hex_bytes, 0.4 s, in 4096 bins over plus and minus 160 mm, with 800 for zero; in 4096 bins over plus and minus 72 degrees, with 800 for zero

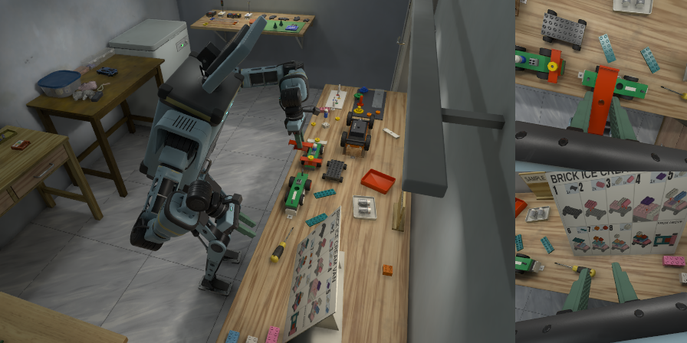R -57 872 758, 69 72 0, 0 0 -100, 32. L 139 873 1215, 20 98 -6, -31 0 -95, 25. Base. Camera 1127, -3 64 77, 100 4 0

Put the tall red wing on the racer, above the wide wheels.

800800800800800800B47760813B31800800800D86800800800
